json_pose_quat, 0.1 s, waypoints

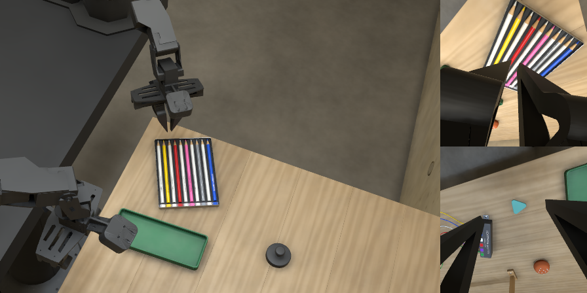R 338 -263 193, -2 -3 -100, 3 100 -3, 66. L 373 114 102, 18 -22 -96, 78 62 0, 8. Camera 640 -673 1212, -11 57 -81, 94 33 11
{"right": {"position": [0.338, -0.263, 0.193], "rotation": [0.010, -0.013, -1.000, 0.015], "gripper": 0.066}, "left": {"position": [0.373, 0.114, 0.102], "rotation": [0.131, 0.430, 0.891, -0.060], "gripper": 0.008}}

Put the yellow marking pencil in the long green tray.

{"right": {"position": [0.338, -0.270, 0.192], "rotation": [0.003, -0.015, -1.000, 0.014]}, "left": {"position": [0.385, 0.108, 0.051], "rotation": [0.162, 0.513, 0.839, -0.087]}}
